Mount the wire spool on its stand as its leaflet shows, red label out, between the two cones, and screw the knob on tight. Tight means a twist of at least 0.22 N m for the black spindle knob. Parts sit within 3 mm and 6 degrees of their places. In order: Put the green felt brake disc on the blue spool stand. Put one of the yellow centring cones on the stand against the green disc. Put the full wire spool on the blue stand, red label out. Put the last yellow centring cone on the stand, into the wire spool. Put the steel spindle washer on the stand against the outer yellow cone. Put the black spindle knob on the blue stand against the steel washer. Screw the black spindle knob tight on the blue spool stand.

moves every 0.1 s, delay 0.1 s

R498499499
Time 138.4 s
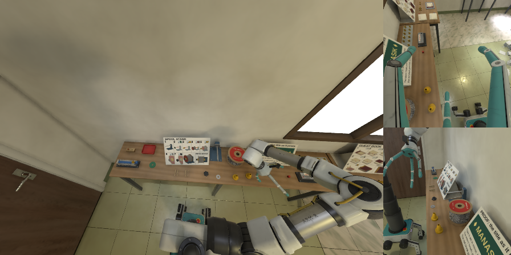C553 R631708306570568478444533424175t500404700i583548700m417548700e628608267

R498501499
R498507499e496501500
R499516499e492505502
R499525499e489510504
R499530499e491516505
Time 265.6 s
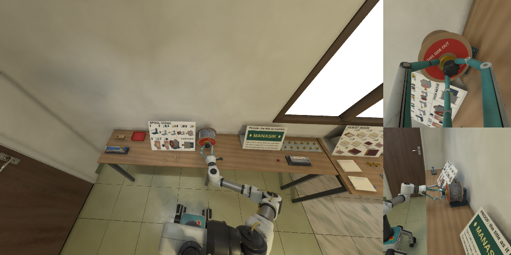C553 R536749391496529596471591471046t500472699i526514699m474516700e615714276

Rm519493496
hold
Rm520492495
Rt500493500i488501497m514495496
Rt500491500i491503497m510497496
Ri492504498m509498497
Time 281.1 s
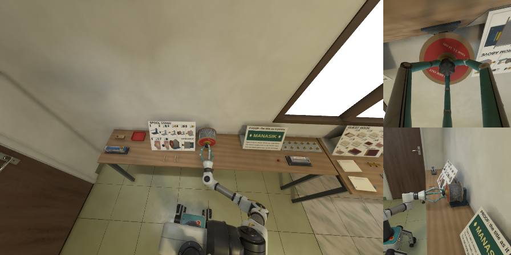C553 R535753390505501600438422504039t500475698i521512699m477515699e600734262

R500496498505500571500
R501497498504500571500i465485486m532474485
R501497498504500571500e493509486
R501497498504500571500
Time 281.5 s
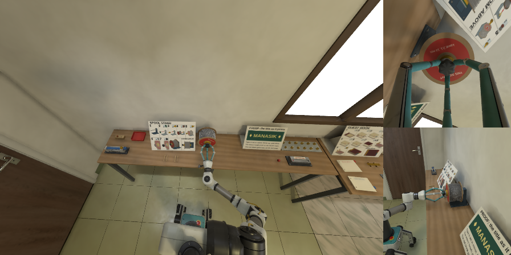C553 R535752390504501600512401500039t500474698i521512699m476514699e598738258

R501498498504501571500e492508488
R501498498504501568500
R501499498503501549500
R501499498502500528500
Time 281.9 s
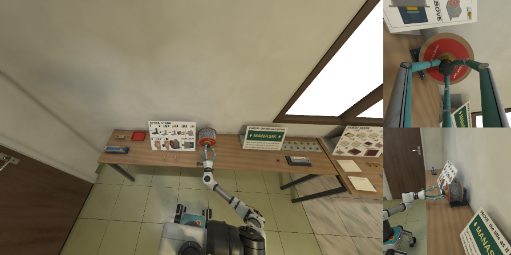C553 R536752390505500600575434497039t500474699i520512699m476513699e595740255

hold
hold
hold
hold
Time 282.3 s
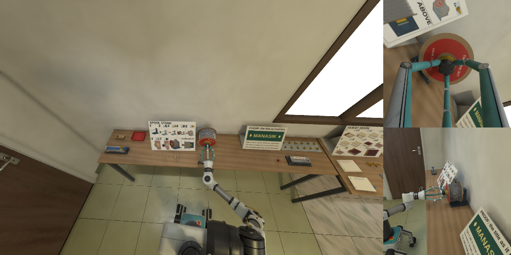C553 R536752390505500600582443496039t500474699i520512699m476513699e594741254

hold
Rt500514496i483493494m517487494
R501500498500501498500t500501500i500500501m500500501
R501500498500500497500t500499500i501500500m499500500
R500500499500500493500t500499500i501501500m499501500
R500499500499500475500t500499499i500501499m498501499
R499499500498500455500t500499500i500501500e508494510
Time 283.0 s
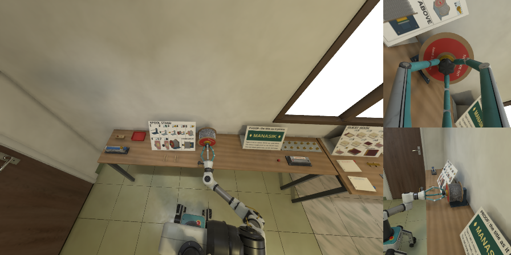C553 R536752390505500600579439496045t500471699i524513700m474514699e595740255

R499499500497500439500t500494500i506504499m496503500
R499498500496500432500i508504500e511490514
R498498499496500430500t500497501
R499498499496501429500i502501500e510489514
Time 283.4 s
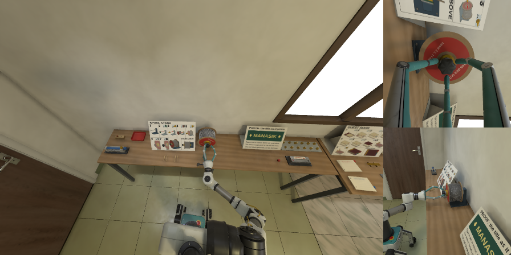C553 R536752390505500600526404499056t500465699i530518699m470517699e597738258

R498499499496500429500
R499498500496500429500i499499500
R499499500496500428500e510489514
R499499499496500428500
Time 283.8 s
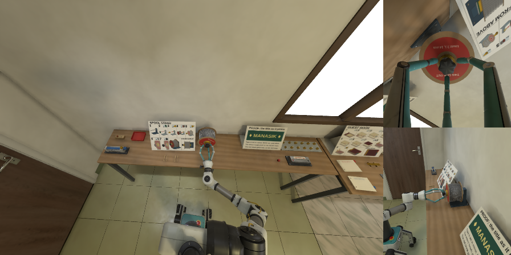C553 R535752390505500600450413502057t500465700i530518699m470517699e600735263

R499499499496500428500e509488515
R499499499496501429500
R499498499496501429500e507487516
R499499499496500429500
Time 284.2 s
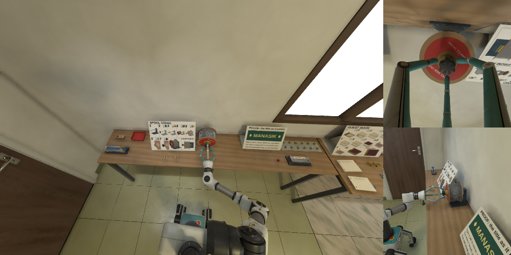C553 R535752390505500600403475505056t500465700i530517699m470517699e602731267

R499499500496500428500
R499499500496500428500e507487516
R499499499496500428500
R499499499496500429500
